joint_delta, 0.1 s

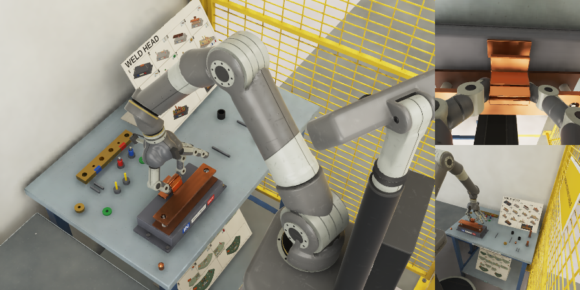R joints 19 33 8 110 -25 60 77, 499 -114 115, -23 1 -97, -16 -99 3, 26, tips 0 -26 174, 30 126 155, 0 23 176, -30 123 158. Torso joints 832. Camera -68 748 1446, 29 -59 -75, -90 -44 0

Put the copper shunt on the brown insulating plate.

R498506498496498504501485t500524490i500500500m500464482r500500500
